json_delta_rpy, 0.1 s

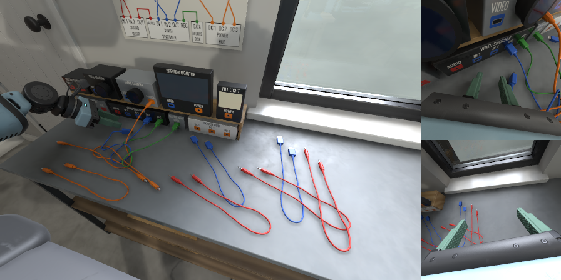R 505 -343 264, 69 11 -71, 15 -99 -1, 110. L 594 501 32, 54 -46 -71, -66 -75 0, 36. Base. Head 17 46. Camera 230 24 433, 67 21 -72, 29 -96 0

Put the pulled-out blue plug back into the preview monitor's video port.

{"left": {"position": {"x": -5.4, "y": -1.5, "z": -0.3}, "rotation": {"roll": -0.1, "pitch": -0.1, "yaw": 0.2}}}
